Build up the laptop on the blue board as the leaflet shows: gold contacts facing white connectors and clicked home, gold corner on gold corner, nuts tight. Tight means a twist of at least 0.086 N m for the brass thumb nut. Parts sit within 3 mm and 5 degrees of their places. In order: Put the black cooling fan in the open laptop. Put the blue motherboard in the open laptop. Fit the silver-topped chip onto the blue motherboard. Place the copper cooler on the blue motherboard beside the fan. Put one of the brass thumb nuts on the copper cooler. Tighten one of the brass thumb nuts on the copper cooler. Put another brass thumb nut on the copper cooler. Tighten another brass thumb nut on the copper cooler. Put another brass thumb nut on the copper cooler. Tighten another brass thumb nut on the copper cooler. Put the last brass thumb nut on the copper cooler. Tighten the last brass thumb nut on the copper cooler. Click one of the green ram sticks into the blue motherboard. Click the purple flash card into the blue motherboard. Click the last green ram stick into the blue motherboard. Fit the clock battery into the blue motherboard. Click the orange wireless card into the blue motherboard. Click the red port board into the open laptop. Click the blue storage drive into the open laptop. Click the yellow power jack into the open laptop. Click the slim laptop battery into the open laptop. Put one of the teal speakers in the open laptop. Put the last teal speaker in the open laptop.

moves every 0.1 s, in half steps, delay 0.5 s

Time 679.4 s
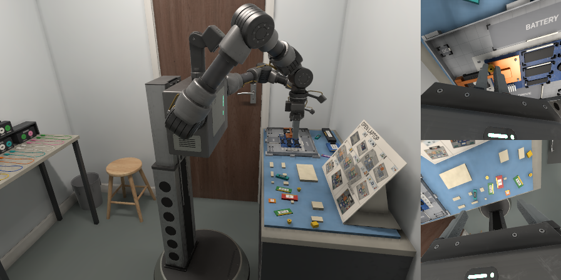C524 R583606495500600500473500404110e533506461 L631667641500600500429500429014e578575660

L497500497500620500500
L497500497500620502500e499506502
L497500497500620502500
L497500497499618502500
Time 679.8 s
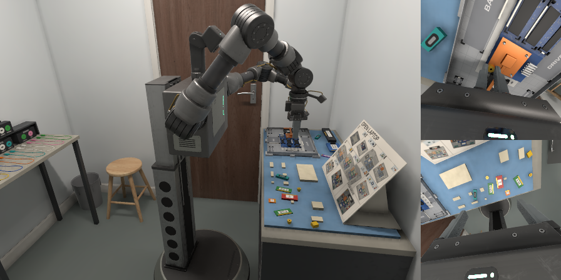C524 R583606495500600500473500404110e533506461 L631667641500600500400500503014e578573659

L497500497498620500500
L497500497498620500500
L497500497500620500500e499502502
L498500499500618502500
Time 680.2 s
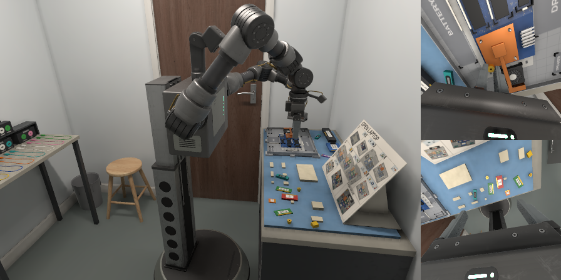C524 R583606495500600500473500404110e533506461 L631667641500600501442500582014e578573659

L498500499500620502500
L498500499500618502500e499506502
L498500499500620500500
L498500499500618500500
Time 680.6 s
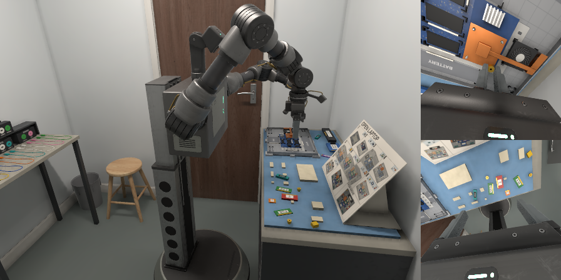C524 R583606495500600500473500404110e533506461 L631667641501600500520500598014e578572659

L498500499500620500500
L498500499500620500500e500500500
L498500500500596500500
L498500500500550502500
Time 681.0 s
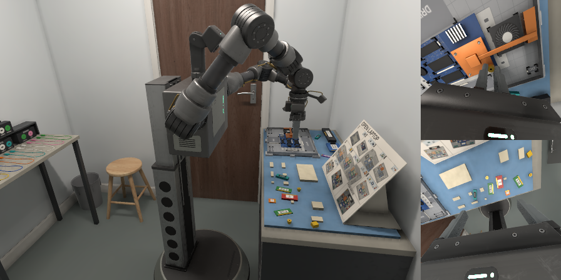C524 R583606495500600500473500404110e533506461 L631667641500600500585500552014e578573659

hold
L498500500500502500500
hold
hold
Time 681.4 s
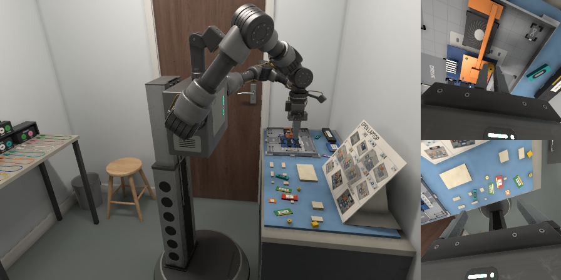C524 R583606495500600500473500404110e533506461 L631667641500600500598500478014e578572659

L498500500500454500510
L498500500500408500508
L498500500500382500500
L501498498500382500500
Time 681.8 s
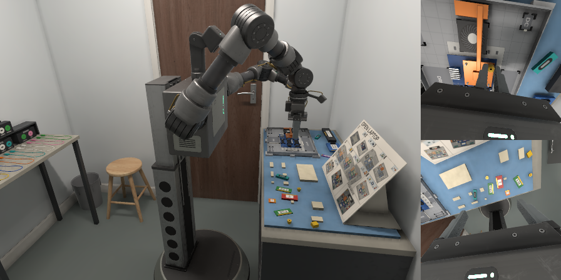C524 R583606495500600500473500404110e533506461 L631667641500600500596500471014e578572659

L500498498498380500500
L500500498500380500500
L500500500500380500500
L500500500500382500500e499506502
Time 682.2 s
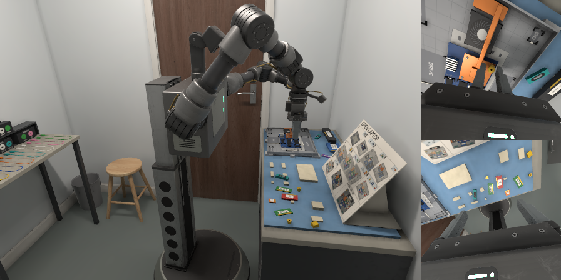C524 R583606495500600500473500404110e533506461 L631667641500600500598500519022e578574660

L500498500500382500500
L500500500500380500500
L500500500500380500500e499502502
L500500500500380500500
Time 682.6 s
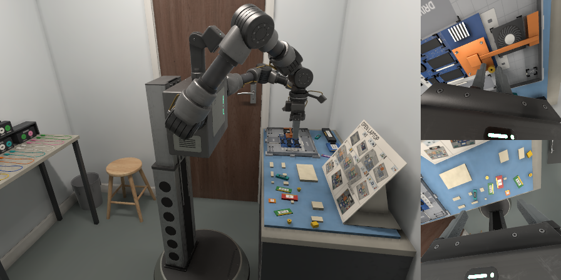C524 R583606495500600500473500404110e533506461 L631667641500600500561500579022e578576660

L500498500500380500500e500498498
Re498504500 L498500500500380500500e501498498
L500500500500380500500
L500500498500380500500e500504498
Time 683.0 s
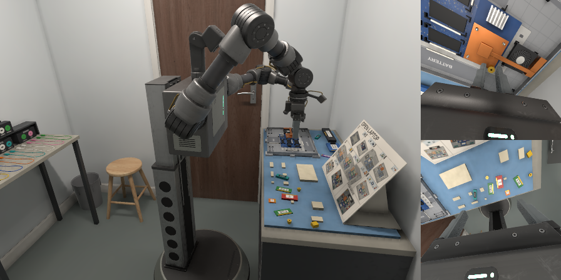C524 R583606495500600500473500404110e533506461 L631667641500600500474500597022e577578661

L500498500500382500500
L500500500500382502500e503494497
L500500500500382502500
L500498498500380500500
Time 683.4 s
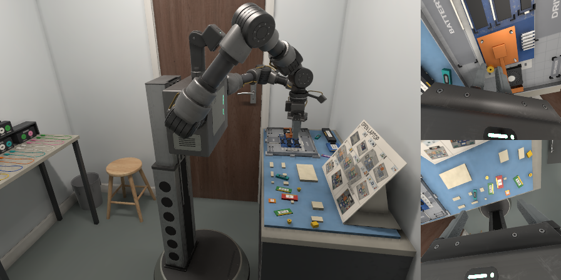C524 R582606495500600500473500404110e533506461 L631667641500600500412500547022e577578661

L498498499500380500500e498498500
L498500500500380500500
L502500500500380500500e502496500
L500502500500380500500e500496500
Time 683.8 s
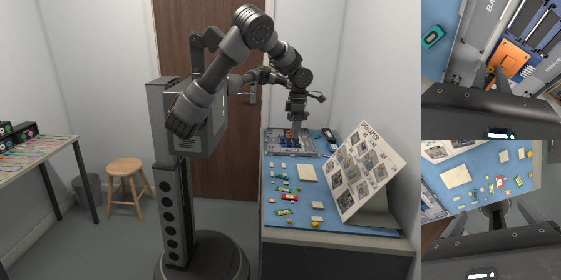C524 R583606495500600500473500404110e533506461 L631667641500600500405500469022e578578660

L500498500500382500500
L498498500500382500500
L500498500500380500500e500508498
L500500500500388500500
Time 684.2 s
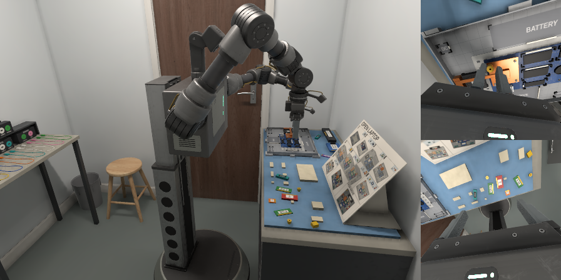C524 R582606495500600500473500404110e533506461 L631667641500600500450500414022e577578661

L500500498500428500500
L500500500500468500500
L500500500
hold
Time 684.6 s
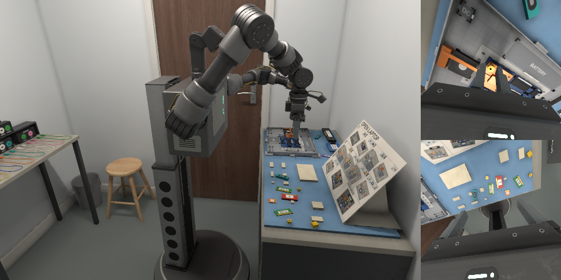C524 R583606495500600500473500404110e533506461 L631667641500600500529500404022e577578661

hold
L498500499500546500490
L498500499500592500500
L500498500500618500500e501486498
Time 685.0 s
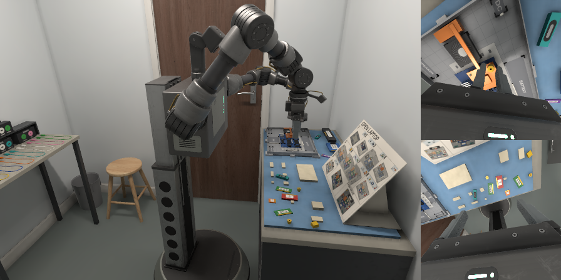C524 R583606495500600500473500404110e533506461 L631667641500600500567500425022e577579661

L502498500500620500500
L502498500500620500495
L502498500500620500500
L501498498500618500500e501482498
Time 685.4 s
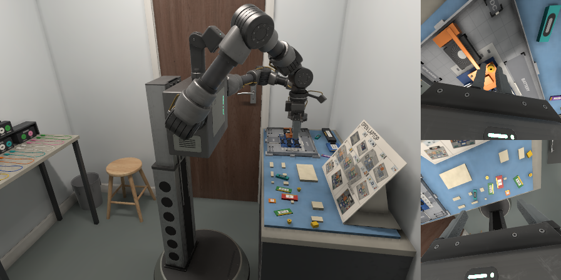C524 R583606495500600500473500404110e533506461 L631667641500600500542500409015e577579661

L501498498500618500500
L501498498500620500500
L499498496500620500500
L499498496500620500500
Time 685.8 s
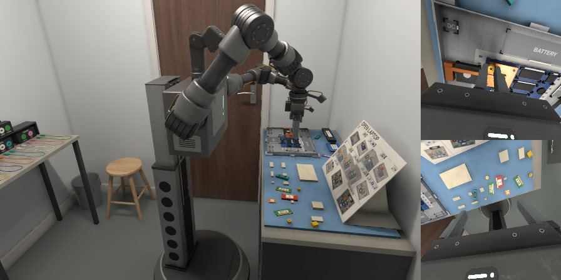C524 R583606495500600500473500404110e533506461 L631667641500600500462500407014e578577660

L499498496498620500500e503484495
L499498496498620500500e500492500
L499498496500614500500
L497498497500588500500
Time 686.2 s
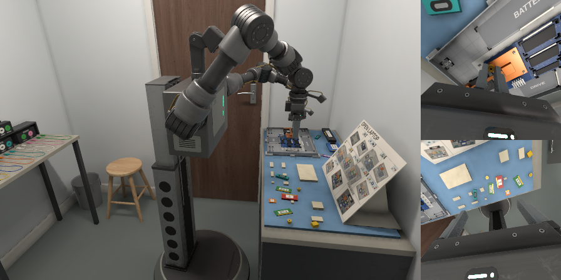C524 R583606495500600500473500404110e533506461 L631667642500600500411500455014e578575660

L497498497500560500500
L497498497498544500500
L497498497498540500500
L497498497500540500500e499510502
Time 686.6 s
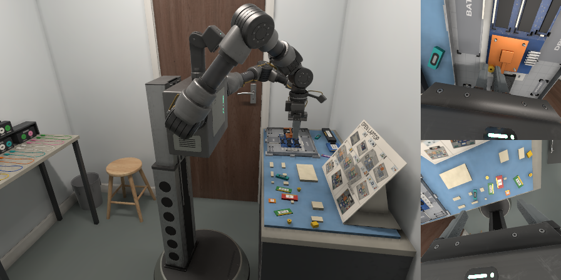C524 R583606495500600500473500404110e533506461 L631667641500600500410500543014e578573659

L497498497500544500500
L497498497500570500500
L497498497499598502500
L497498497500616502500
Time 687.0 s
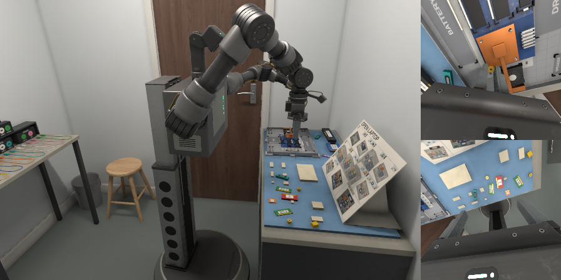C524 R583606495500600500473500404110e533506461 L631667641500600500428500570014e578572659

L498498499500618500500
L498498499500618500500e500504500
L498498499500618500500
L498498499500620500500
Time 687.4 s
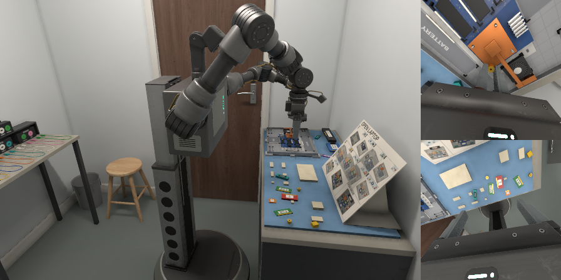C524 R583606495500600500473500404110e533506461 L631667641500600500471500596014e578573659

L498498499500620500500e500500500
L498498499500620502500
L498498499500618502500
L498498499500618500500
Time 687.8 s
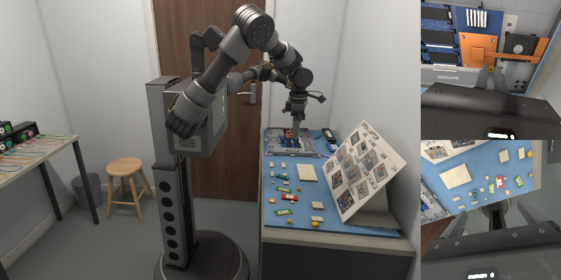C524 R583606495500600500473500404110e533506461 L631667641500600500550500587014e578573659

L498498500500612500500
L498498500500574500500
L498498500500532500500
hold
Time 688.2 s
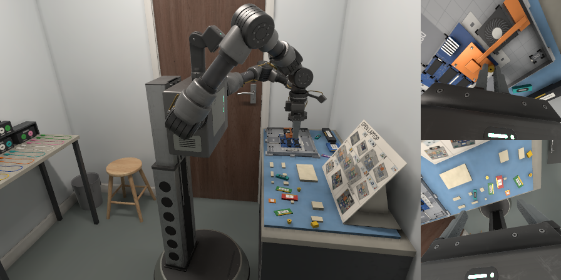C524 R583606495500600500473500404110e533506461 L631667641500600500597500523014e579572659

hold
hold
hold
L498498500500454500510
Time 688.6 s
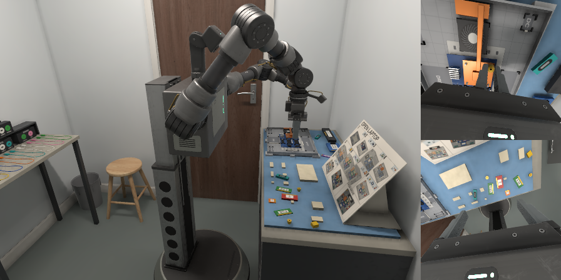C524 R583606495500600500473500404110e533506461 L631667641500600500596500471014e579571659

L498498500500408500508
L498498500500382500500
L500500498500382500500
L502500500500382500500
L502500500500382500500
L500500500500382500500e499508502
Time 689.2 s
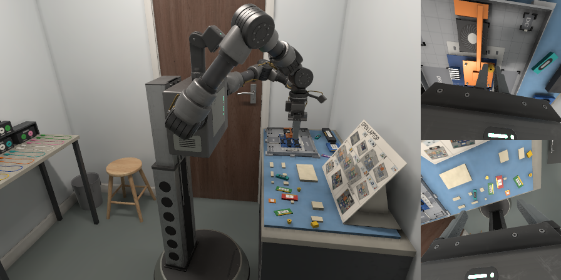C524 R583606495500600500473500404110e533506461 L631667641500600500599500488024e578572659

L498500499500382500500
L500498500500380500500
L500500500500380500500
L500500500500382500500
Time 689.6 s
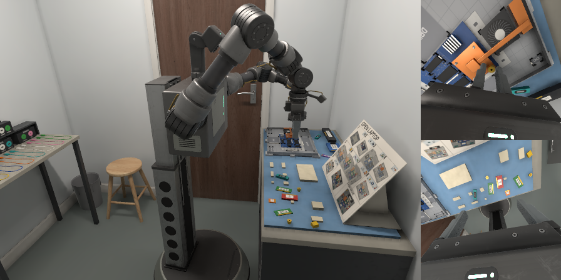C524 R583606495500600500473500404110e533506461 L631667641500600500576500564022e578575660

L500500500500382500500e499506502
L500498500500380500500
L498500499500380500500e500496498
L498500499500382500500
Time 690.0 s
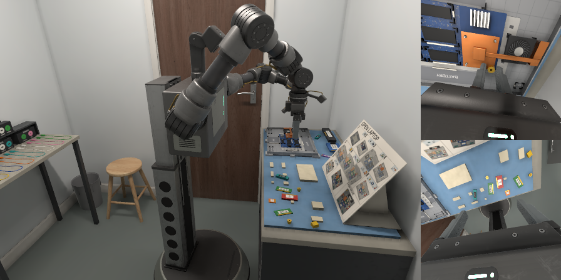C524 R582606495500600500473500404110e533506461 L631667641500600500505500600022e578577660

L501498498500380500500
L500500500500380500500e500496500
L500500500500380500500
L500498500500382500500
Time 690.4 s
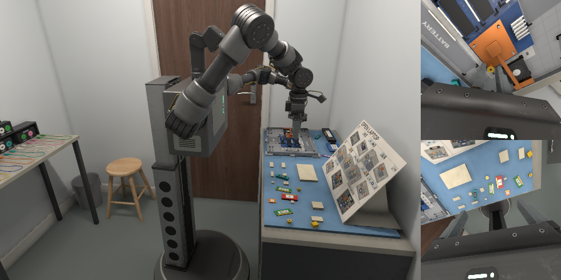C524 R583606495500600500473500404110e533506461 L631667641500600500439500579022e577578661

L500500500500382500500e500498500
L500500500500380500500
L500500498500382500500
Re500502500 L498500500500382500500e500500500
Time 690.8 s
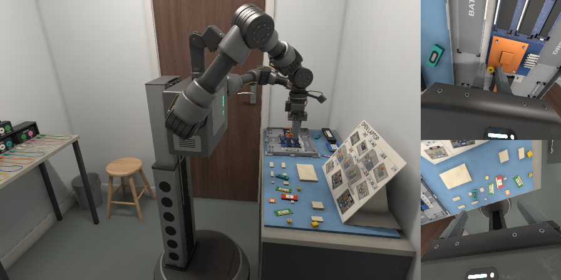C524 R583606495500600500473500404110e533506461 L631667641500600500400500499022e577577661

L500498500500380500500
L500498500500380500500e501494498
L498500500500382500500
L500500500500380500500
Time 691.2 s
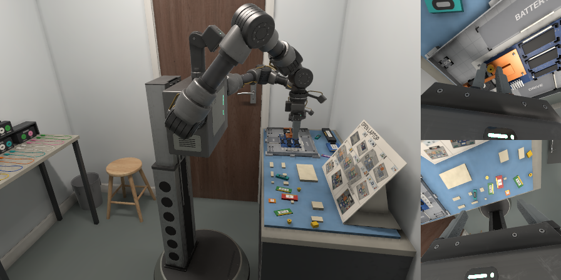C524 R583606495500600500473500404110e533506461 L631667641500600500432500427022e577578661

L500500500500388500500
L500500500500426500500
hold
hold
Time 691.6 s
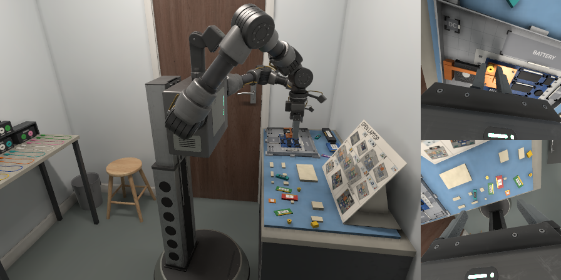C524 R583606495500600500473500404110e533506460 L631667641500600500507500400022e577578661

L500498498
hold
hold
L500500500500544500490
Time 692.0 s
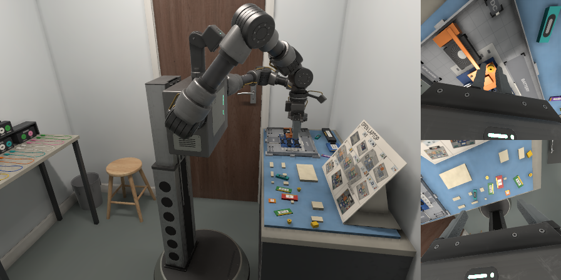C524 R583606495500600500473500404110e533506460 L631667641500600500564501424022e577580661

L500500500500590500500e500488502
L500500498500616500500
L500498498500618500500
L500498498498620500495
L500498498498620500500e500486500
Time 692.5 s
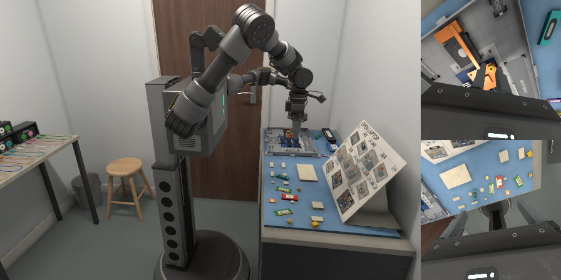C524 R583606495500600500473500404110e533506461 L631667641500600500558501418022e577580661

L500498498500618500500
L500498498500618500500
L500498498500620500500
L500498498500620500500e503486495
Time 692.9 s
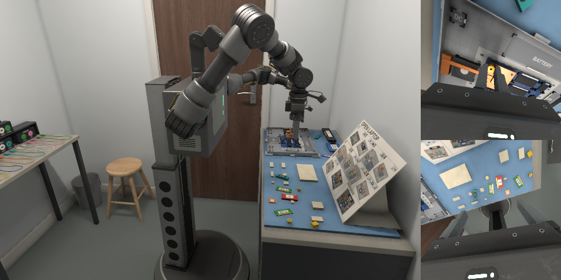C524 R583606495500600500473500404110e533506461 L631667641500600500481500402014e577578661

L500498498500618500500
L498498499500620500500
L500498498500618500500
L498498499500618500500
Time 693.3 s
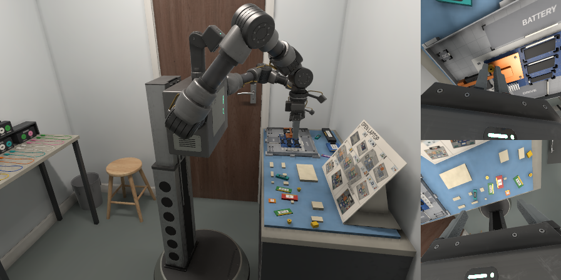C524 R583606495500600500473500404110e533506461 L631667641500600500422500438014e578576660

L498498499500620500500
L498498499500620500500
L498498499500618500500e500502500
L498498499500618500500
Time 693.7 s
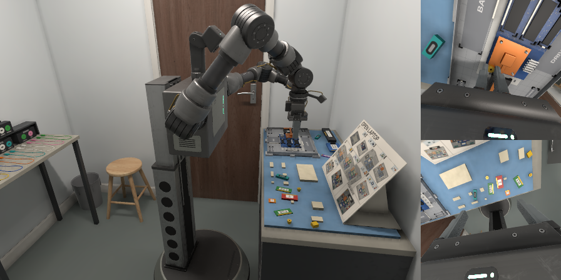C524 R583606495500600500473500404110e533506461 L631667641500600500403500524014e578573659

L498498499500620500500e499506502
L498498499500616500500
L500498498500482500500e500498500
hold
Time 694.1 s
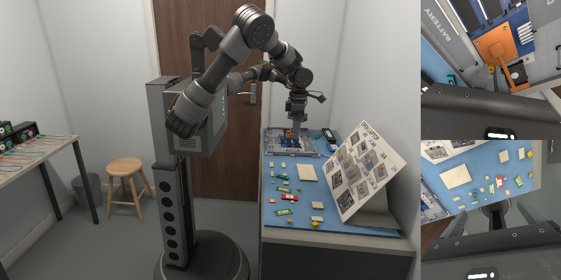C524 R583606495500600500473500404110e533506461 L631667641500600500451500587014e578572659

L500498498500448500500
hold
hold
L500498500500544500500e499508502
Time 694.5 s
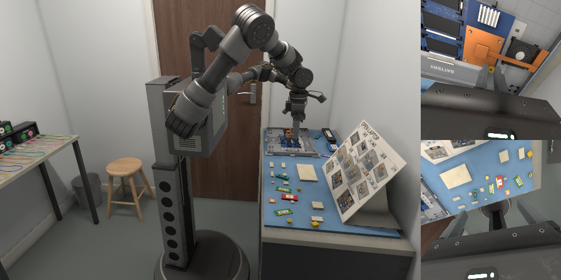C524 R583606495500600500473500404110e533506460 L631667641500600500514500599014e578573659

L500498500500590500500
L500498500500618500500
L500498498500614500500e500500500
L500498498500578500500
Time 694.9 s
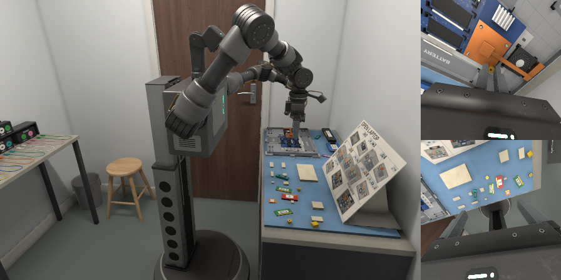C524 R583606495500600500473500404110e533506461 L631667641500600500483500598014e578572659

hold
L498498500500508500500
hold
hold
